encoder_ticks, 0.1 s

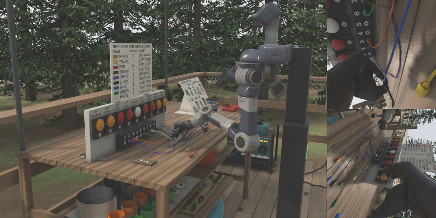R joints 97 63 -53 92 110 -95 -111, 400 -439 289, 71 0 -71, 0 100 0, 96, tips 15 -12 123, 21 106 124, 4 106 125, -13 107 122, -28 104 102. L joints 48 2 -77 100 -54 -79 4, 452 221 52, 8 79 -61, -99 12 2, 1, tips 15 -36 124, 16 -58 125, 7 -44 64, -10 -41 57, -21 -40 52. Torso joints 647. Base. Camera -224 1652 556, 45 -87 -20, -89 -46 0
3152,2769,1447,3094,3304,969,784,96,15,-12,123,21,106,124,4,106,125,-13,107,122,-28,104,102,2589,2074,1168,3190,1433,1151,2097,1,15,-36,124,16,-58,125,7,-44,64,-10,-41,57,-21,-40,52,647,0,0,2048

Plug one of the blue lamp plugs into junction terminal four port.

3150,2769,1446,3094,3303,970,785,96,15,-12,123,21,106,124,4,106,125,-13,107,122,-28,104,102,2640,2005,1218,3250,1474,1304,1884,0,16,-51,119,18,-43,120,7,-45,63,-10,-41,57,-21,-41,51,647,0,0,2048
